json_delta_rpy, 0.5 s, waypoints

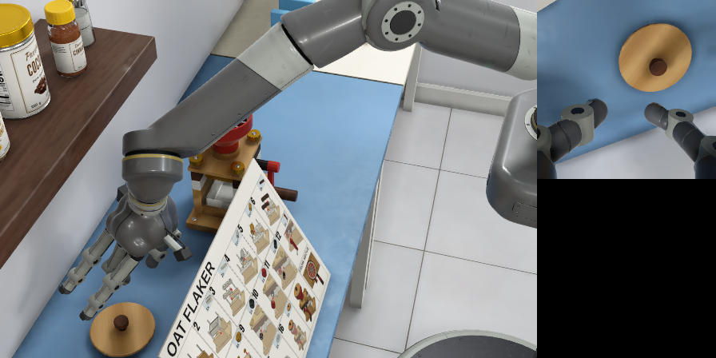R 686 400 133, 23 -1 -97, 39 92 8, 36, tips 0 -31 176, 30 125 157, 0 28 178, -30 123 159. Base. Camera 159 1089 1098, 28 -68 -67, -93 -38 -1

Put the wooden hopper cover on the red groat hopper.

{"arm": {"position": {"x": 15.5, "y": 53.1, "z": -61.0}, "rotation": {"roll": -5.1, "pitch": -0.6, "yaw": 27.3}, "thumb": {"thumb_x": 0.0, "thumb_y": -0.1, "thumb_z": -0.1}, "index": {"index_x": 0.0, "index_y": 0.3, "index_z": 0.3}, "middle": {"middle_x": 0.0, "middle_y": 0.1, "middle_z": -0.1}, "ring": {"ring_x": 0.0, "ring_y": 2.6, "ring_z": -2.5}}, "base": {"forward": 0.1, "left": 0.0, "turn_left": 0.0}}
